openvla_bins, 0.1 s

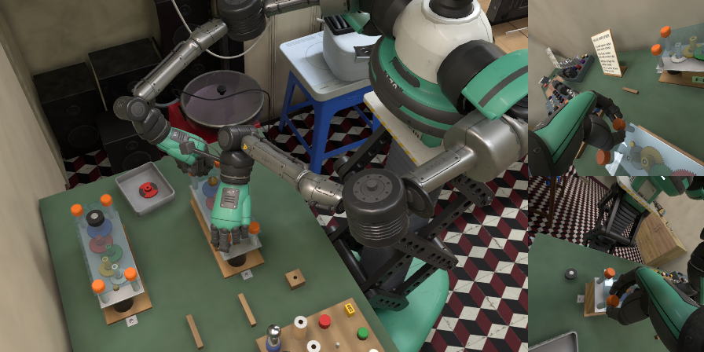R -164 -17 1232, 0 64 77, 100 7 -6, 20, tips 15 28 125, 23 63 126, 6 63 126, -10 40 66, -21 39 59. L -81 127 1115, 0 63 77, 17 -76 62, 20, tips 15 -29 124, 24 -63 126, 7 -64 125, -10 -40 66, -21 -39 59. Base. Camera 1085, 0 -63 -77

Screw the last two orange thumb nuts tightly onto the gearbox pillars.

128 128 128 128 139 141 6 129 136 126 127 125 127 128 125 126 128 128 126 128 129 126 129 128 127 128 138 141 8 129 127 127 128 129 127 127 127 127 128 128 127 128 128 128 128 128 128
